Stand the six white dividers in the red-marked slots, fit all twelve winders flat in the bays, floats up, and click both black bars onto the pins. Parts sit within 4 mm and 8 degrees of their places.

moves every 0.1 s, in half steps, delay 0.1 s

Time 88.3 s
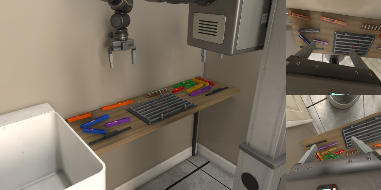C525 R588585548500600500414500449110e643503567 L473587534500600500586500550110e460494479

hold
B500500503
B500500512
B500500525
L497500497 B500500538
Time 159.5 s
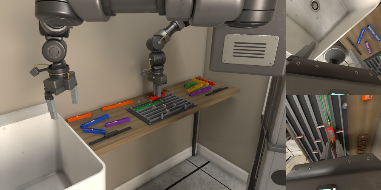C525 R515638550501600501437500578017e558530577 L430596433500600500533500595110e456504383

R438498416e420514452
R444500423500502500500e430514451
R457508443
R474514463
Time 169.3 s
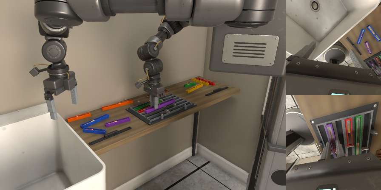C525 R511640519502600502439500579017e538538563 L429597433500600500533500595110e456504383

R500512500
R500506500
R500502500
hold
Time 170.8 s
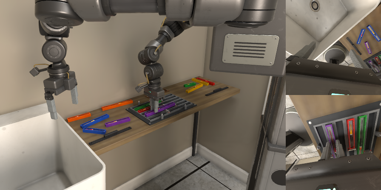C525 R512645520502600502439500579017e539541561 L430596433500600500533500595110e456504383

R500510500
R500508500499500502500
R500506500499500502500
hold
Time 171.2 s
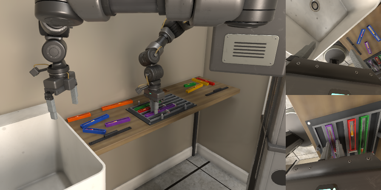C525 R512647520501600501439500579017e539542561 L429597433500600500533500595110e456504383

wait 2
R502500500500500500510
R502500500500500500504
hold
R500500500
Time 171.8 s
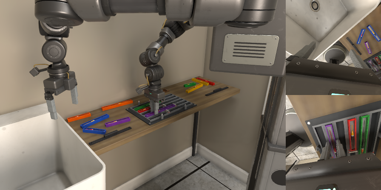C525 R512647520500600500439500579026e540543562 L429596433500600500533500595110e456504383

R500488500
R500468502
R511460520
R530470546500502500500
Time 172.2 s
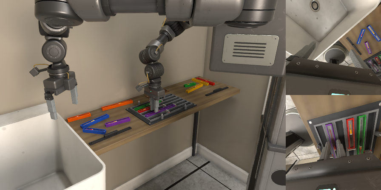C525 R512643520500600500439500579021e540541563 L429597433500600500533500595110e456504383

R546484571500504500500
R556494585500506500503e575472554
R559498590500506500500e580470550
R558500595500506500500e586470547
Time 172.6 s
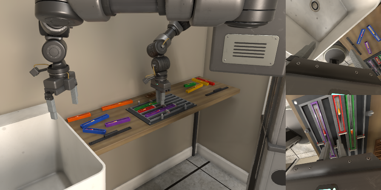C525 R523640538500600500442500581024e556533575 L430596433500600500533500595110e456504383

R560500592500504500500
R560498592500504500500
R560498594500506500500
R560500594500506500503
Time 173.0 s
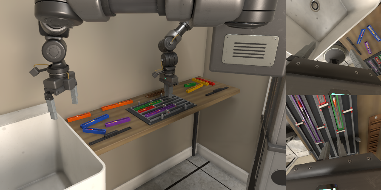C525 R535640556500600500444500583024e570529581 L429596433500600500532500595110e456504383

R560500592500504500500
R559500590500504500500
R558500593500506500500
R558500593500506500500
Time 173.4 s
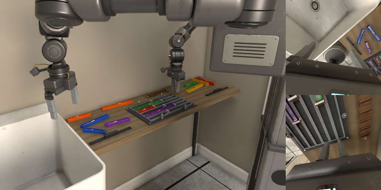C525 R547640576500600500448500585027e586524585 L430596433500600500533500595110e456504383

R560498592500506500500
R560498592
R560500592500504500503
R560500594502506501500
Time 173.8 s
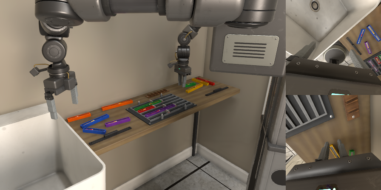C525 R560640596500600499451501587027e596521586 L430596433500600500533500595110e456504383

R557498591502506501500
R557498589500506500500e498502500
R550502578
R535508559502502500500
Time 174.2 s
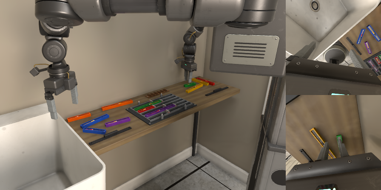C525 R572640616500600499455500589030e599521586 L430596433500600500533500595110e456504383

R524516537502502500500
R511520518
R503516505
hold
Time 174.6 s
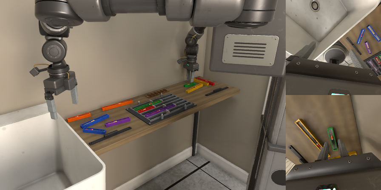C525 R576643623500600500455500589030e596525585 L430596433500600500533500595110e456504383

R500500500
hold
hold
R501510498
R501520498
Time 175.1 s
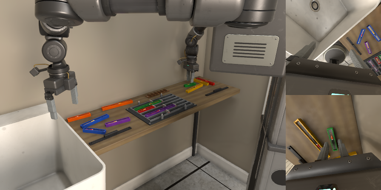C525 R577644623500600500455500590030e595526585 L430596433500600500533500595110e456504383

R501524498
R500520500
R500512500
hold
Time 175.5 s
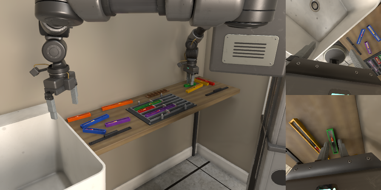C525 R577648623500600500455500590030e593530584 L429597433500600500533500595110e456504383

R500500498
R500500500500502500483
R500500500
hold
hold
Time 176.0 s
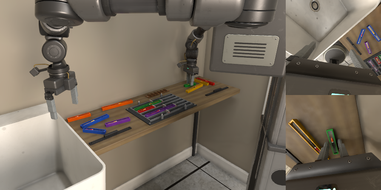C525 R577649623500600500456500590023e593530584 L430596433500600500533500595110e456504383

R502500500500500500493
hold
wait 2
R500478500
R499458496
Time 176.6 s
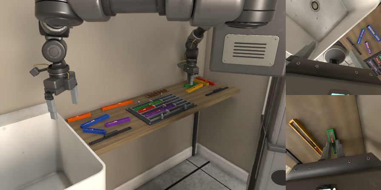C525 R577649623500600500456500590017e593530584 L430596433500600500533500595110e456504383

R494448483500498500500
R488452466500496500500
R478470437500496500500
R470490413500494498500
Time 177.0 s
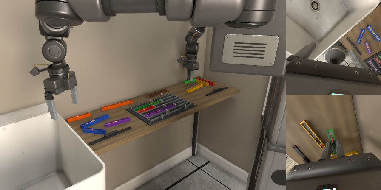C525 R575639619500600501455499589017e599521586 L430596433500600500533500595110e456504383

R463500400500492498500
R460500397500492500500
R462500396498492500500
R464498394498492500500
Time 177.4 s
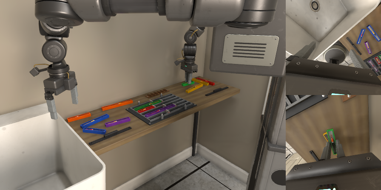C525 R568638599501600501450499587017e603518586 L429597433500600500532500595110e456504383

R465500398500492498500e474504502
R465500398500492498500
R460500397500492500500
R463500398500492500500
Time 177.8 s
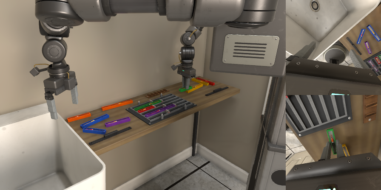C525 R560638574501600501445500583017e596521586 L430596433500600500533500595110e456504383

R465500401500492498500
R469500409500492498500
R477508433
R486514458498496500500
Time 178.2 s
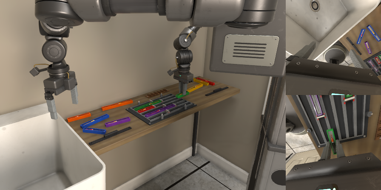C525 R553638556502600501440500580017e587525585 L430596433500600500532500595110e456504383

R493518479
R496518493
R500514500
R500506500
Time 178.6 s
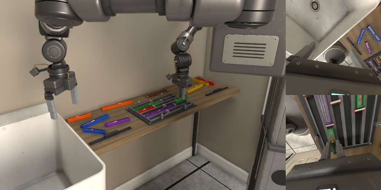C525 R551641550501600501439500579017e582529583 L430596433500600500533500595110e456504383

R500502498
hold
hold
hold
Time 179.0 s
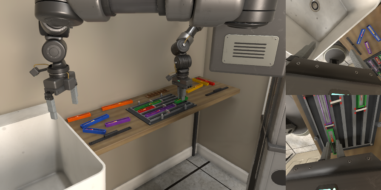C525 R551642550501600501439500579017e582530583 L429596433500600500532500595110e456504383

hold
R500502500502500500500
R498504499
R497506497
R497508495
R497508497
